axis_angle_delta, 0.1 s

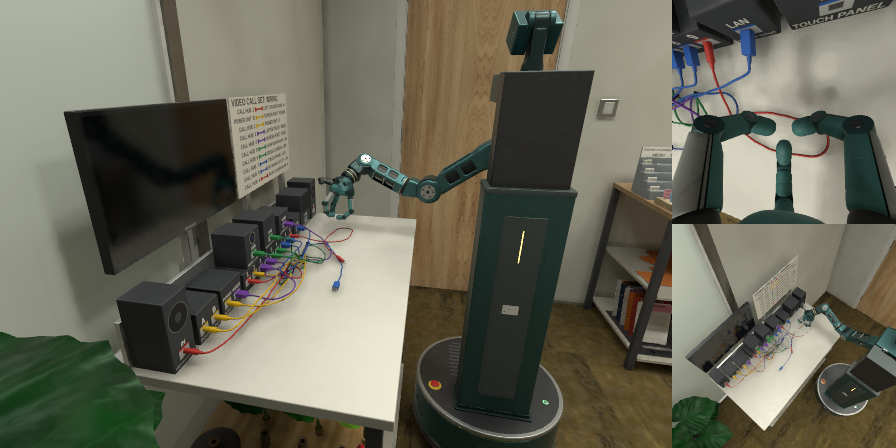R 30 611 60, -31 26 -92, 74 -54 -40, 21, tips 0 -19 137, 16 9 136, -16 9 137. Base. Camera -1268 285 535, 91 22 -35, 23 -97 -1

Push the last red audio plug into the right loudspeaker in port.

position: -2.5 0.1 -2.1; rotation: -0.26 -0.21 0.94 9.0; gripper: 2.2; thumb: 0.0 0.0 0.0; index: 0.0 0.0 0.0; middle: 0.0 0.0 0.0
